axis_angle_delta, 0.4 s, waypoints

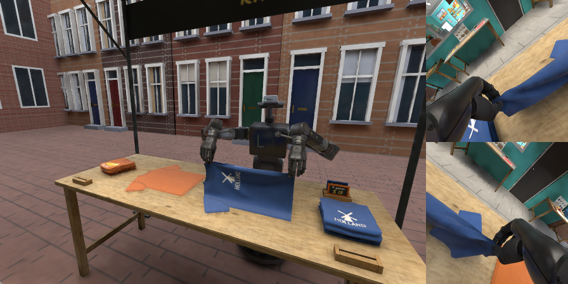R 661 -217 192, -1 0 -100, 100 0 -1, 0, tips 17 44 121, 20 60 125, 5 59 125, -13 53 122, -28 55 109. L 663 214 192, -1 0 -100, -100 0 1, 0, tips 19 -47 121, 21 -61 126, 5 -56 124, -13 -53 122, -27 -55 109. Base. Camera 1614 242 545, -88 -41 -22, -42 91 0

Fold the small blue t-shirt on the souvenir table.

right position: 1.2 0.0 0.9; rotation: -0.14 -0.97 -0.19 0.2; gripper: 0.0; thumb: 0.4 3.4 -2.1; index: 0.0 -2.5 -1.1; middle: 0.0 -1.2 -0.6; ring: 0.0 0.0 0.0; little: 0.0 0.0 0.0
left position: 1.2 -0.1 0.9; rotation: 0.37 -0.88 0.28 0.2; thumb: 0.2 -3.2 -2.1; index: -0.1 2.6 -1.2; middle: 0.0 1.0 -0.5; ring: 0.0 0.0 0.0; little: 0.0 0.0 0.0
base: 0.0 0.0 0.0
